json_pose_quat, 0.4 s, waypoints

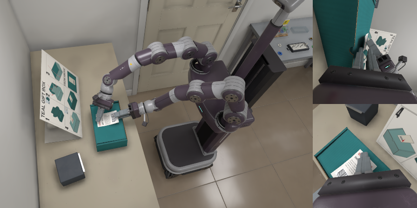R 688 -25 104, 40 56 -73, 81 -59 -1, 0. L 588 -23 106, 97 -3 -25, 25 -1 97, 13. Base. Camera 721 606 1270, -26 -47 -84, -95 28 14
{"right": {"position": [0.688, -0.025, 0.104], "rotation": [0.170, -0.830, -0.420, -0.326], "gripper": 0.000}, "left": {"position": [0.588, -0.023, 0.106], "rotation": [0.440, 0.567, 0.551, 0.426], "gripper": 0.013}, "base": [0.000, 0.000, 0.000]}

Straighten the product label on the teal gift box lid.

{"right": {"position": [0.688, -0.025, 0.095], "rotation": [0.170, -0.832, -0.420, -0.321]}, "left": {"position": [0.555, -0.018, 0.106], "rotation": [0.431, 0.584, 0.554, 0.407]}}
